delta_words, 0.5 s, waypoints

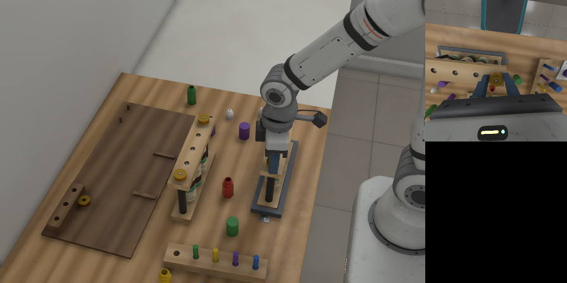R 131 920 815, 0 100 -1, -7 -1 -100, 36. Base. Camera 1082, -1 72 69, 100 1 0

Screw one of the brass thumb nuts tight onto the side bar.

R up 1 ccw 63 open 1
